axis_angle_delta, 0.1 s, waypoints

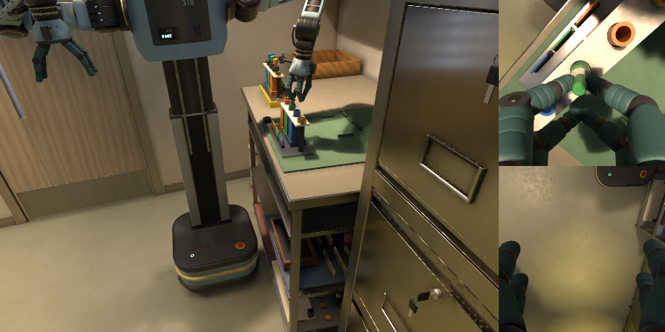R 303 -329 1209, 0 0 -100, 0 100 0, 112, tips 19 -66 131, 19 66 131, -19 66 131, -19 -66 131. L 268 359 1038, -7 -10 -99, -65 76 -3, 6, tips 18 9 130, 19 -13 131, -19 -5 130, -19 5 130. Base. Camera 1253 -18 1402, -84 16 -52, 22 97 -6

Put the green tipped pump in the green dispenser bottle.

right position: 0.0 0.0 0.0; rotation: -0.24 -0.95 -0.18 0.1
left position: 0.0 -0.1 -1.4; rotation: 0.97 -0.22 0.04 0.5; gripper: 0.0; thumb: 0.0 -1.3 -0.6; index: 0.0 2.2 -1.1; middle: 0.0 1.9 -1.1; ring: 0.0 -1.8 -1.1
base: 0.0 0.0 0.0
